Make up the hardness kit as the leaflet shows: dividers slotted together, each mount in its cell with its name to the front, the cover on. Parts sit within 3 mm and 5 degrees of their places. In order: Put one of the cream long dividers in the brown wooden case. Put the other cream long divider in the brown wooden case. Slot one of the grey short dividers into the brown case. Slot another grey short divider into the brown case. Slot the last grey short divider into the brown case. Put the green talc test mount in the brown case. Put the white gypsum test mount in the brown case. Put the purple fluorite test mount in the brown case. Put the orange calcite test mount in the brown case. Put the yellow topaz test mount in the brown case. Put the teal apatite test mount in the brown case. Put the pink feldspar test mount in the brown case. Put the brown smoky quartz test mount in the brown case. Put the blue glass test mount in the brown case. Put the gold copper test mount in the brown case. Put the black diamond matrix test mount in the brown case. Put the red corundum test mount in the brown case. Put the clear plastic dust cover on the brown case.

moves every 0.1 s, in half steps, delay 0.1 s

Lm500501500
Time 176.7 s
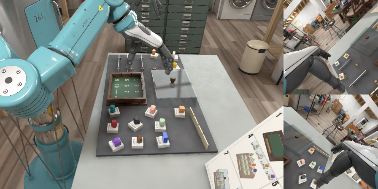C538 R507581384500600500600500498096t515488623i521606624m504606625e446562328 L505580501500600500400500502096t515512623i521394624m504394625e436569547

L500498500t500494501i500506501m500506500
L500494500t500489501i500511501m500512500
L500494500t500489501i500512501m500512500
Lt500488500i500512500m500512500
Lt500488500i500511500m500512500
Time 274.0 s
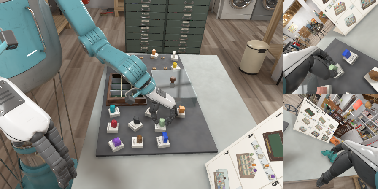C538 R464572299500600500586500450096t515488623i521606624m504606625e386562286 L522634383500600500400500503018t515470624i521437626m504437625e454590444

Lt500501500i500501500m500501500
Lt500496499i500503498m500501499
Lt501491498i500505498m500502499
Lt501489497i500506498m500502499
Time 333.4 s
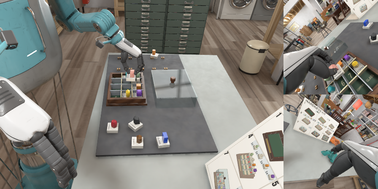C538 R464572299500600500586500450096t515488623i521606624m504606625e387563286 L491618440501600498400501502013t515466624i521437625m504438625e416583493

hold
hold
hold
hold
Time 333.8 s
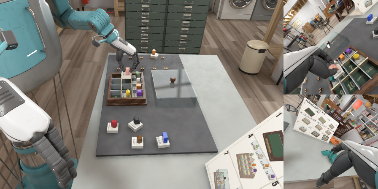C538 R464572299500600500586500450096t515488623i521606624m504606625e387563286 L487619444500600499400500498013t515466624i521437625m504438625e410581495

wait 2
L500504500500498500500
L500510500500498503500
L500516500e504500501
L502520501e502500501
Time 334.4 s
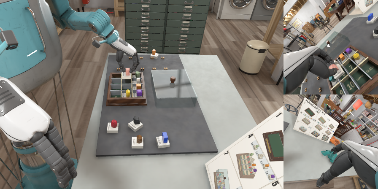C538 R464572299500600500586500450096t515488623i521606624m504606625e387562286 L487620444500600499400500497013t515466624i521437625m504438625e410581494

L502520501e497500497
L500520500e495500496
L498520499e495500496
L498522499e495502496
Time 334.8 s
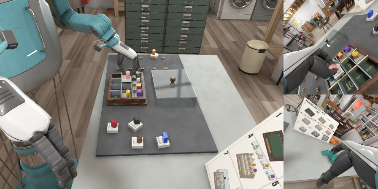C538 R464572299500600500586500450096t515488623i521606624m504606625e387562286 L487624444499600499400499497013t515466624i521437625m504438625e410581494

L500524500
L500524500
L500520500
L500514500
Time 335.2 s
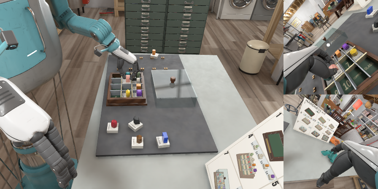C538 R464572299500600500586500450096t515488623i521606624m504606625e387562286 L487629444499600499400499497013t515466624i521437625m504438625e408582493

L500508500
L500504500
hold
hold
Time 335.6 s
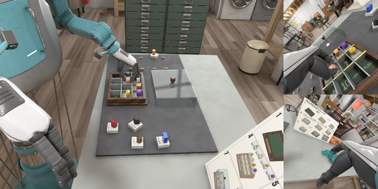C538 R464572299500600500586500450096t515488623i521606624m504606625e387562286 L487631444499600499400499497013t515466624i521438625m504438625e408582493

hold
Lt500496499i500502500m500502500
Lt500499500i500501500m500501500
Lt500501500i500499500m500499500
Lt500502500i500498500m500498500
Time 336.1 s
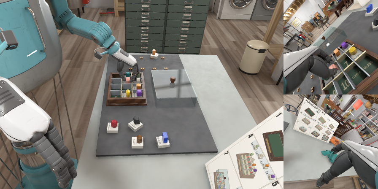C538 R464572299500600500586500450096t515488623i521606624m504606625e387562286 L487631444499600499400499497015t515467624i521437625m504437625e408582493

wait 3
Li500498500
hold
hold
Li500498500
hold
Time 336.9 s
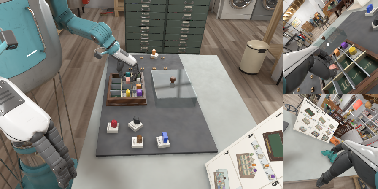C538 R464572299500600500586500450096t515488623i521606624m504606625e387562286 L487631444499600499400499497018t515468624i521435624m504436625e408582493

L500488500t500502500i500496500m500497500
L500464500
L502446491500502500500t500504500i500499500
L504440477500508500500t500504500i500501501
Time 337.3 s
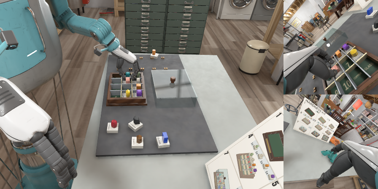C538 R464572299500600500586500450096t515488623i521606624m504606625e387562286 L487625443499600499400499498023t515470624i521431624m504433625e410582493

L510454451500518500500
L516478419500530500500
L519494388500542500500
L524500363500552500500
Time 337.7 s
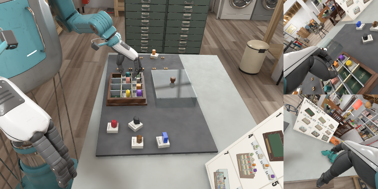C538 R464572299500600500586500450096t515488623i521606624m504606625e387562286 L490619427499600499402499518025t515473624i521433625m504433625e422586489

L528500350500558500500t500501501
L529500346500560500500m501499500
L527502345498560499500
L527504345498560499500
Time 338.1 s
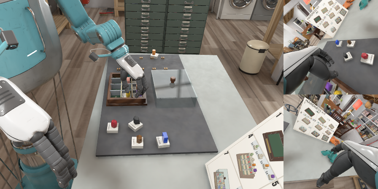C538 R464572299500600500586500450096t515488623i521606624m504606625e387562286 L496619396499600501418499557027t515474625i521433625m504432625e444591471

L524514355498556499500
L521530371497548500500
L516538401497538500500
L512536434497526500500
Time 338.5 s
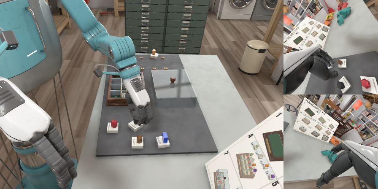C538 R464572299500600500586500450096t515488623i521606624m504606625e387562286 L501624369500600501442499582027t515474625i521433625m504432625e457589453

L506526463497514500500
hold
hold
hold
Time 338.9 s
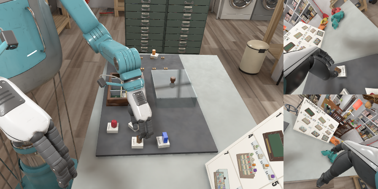C538 R464572299500600500586500450096t515488623i521606624m504606625e387562286 L502627365500600501448499585027t515474625i521433625m505432625e458588449

hold
hold
L500510500
L500520500
L500528500
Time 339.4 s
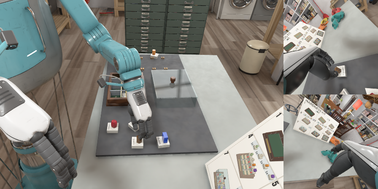C538 R464572299500600500586500450096t515488623i521606624m504606625e387562286 L502628365500600500447500585027t515474625i521433625m504432625e457588449

L500528500t500496500i500503500m500503500
L500522500t500495499i500502500m500501500
L498514499t501492498i500505499m500502499
L500508500t500499500i500501500m499500500
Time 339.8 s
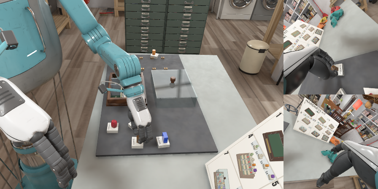C538 R464572299500600500586500450096t515488623i521606624m504606625e387562286 L502633365500600500447500585022t515471625i521435625m505434625e457589449

Lt500497499i500503499m500501499
L500500500t500494499i500504499m500502500
Lt500494499i500503499
Lt501493498i500504499m500503500
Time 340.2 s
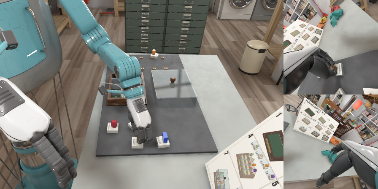C538 R464572299500600500586500450096t515488623i521606624m504606625e387562286 L502634365500600500447500585016t515467624i521438625m504435624e456589449

hold
Lt501494498i499506498m500502499
hold
hold
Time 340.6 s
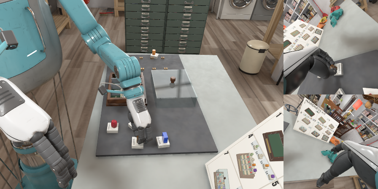C538 R464572299500600500586500450096t515488623i521606624m504606625e387562286 L502634365500600500447500585013t515465623i521438625m504437624e456589449

L500476500i500506499m500501500
L500450503
L498426514
L494420529
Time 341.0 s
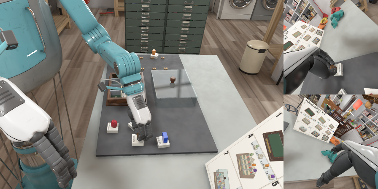C538 R464572299500600500586500450096t515488623i521606624m504606625e387562286 L502629365500600500447500585013t515465623i521438625m504437624e457588450

L489442556
L484470584499498502500
L478490610500496503500
L475498625500496503500
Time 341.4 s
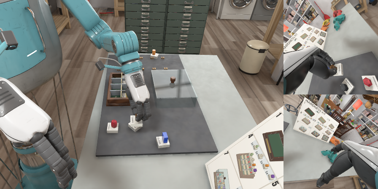C538 R464572299500600500586500450096t515488623i521606624m504606625e387563286 L499617376500600499447500585012t515465623i521439625m504437625e458587460

L474502633500496503500t500494499m500503499
L472502634502496501500
L474502635502496501500
L475504631500496503500t500494498i499504499m500503499
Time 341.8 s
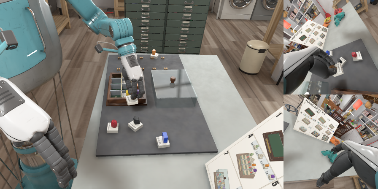C538 R464572299500600500586500450096t515488623i521606624m504606625e387563286 L493617406499600499444500583010t515464623i521441625m504437625e446577494

L477508617500496503500t500493498i499505499
L481512597502496501500m500504499
L486512569
L491510542
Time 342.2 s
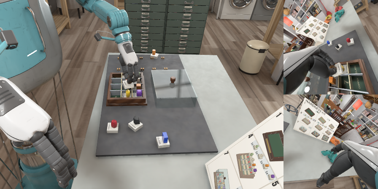C538 R464572299500600500586500450096t515488623i521606624m504606625e387563286 L488618429498600499442500581010t515464623i521441625m504438625e436563511

L496508520
L499504507
hold
hold
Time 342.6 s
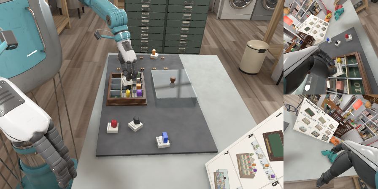C538 R464572299500600500586500450096t515488623i521606624m504606625e387562286 L488620433498600500442499581010t515464624i521441625m504438625e435561512

hold
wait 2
L500500500499506502500
L500502500497514500500
L499502502496524499500
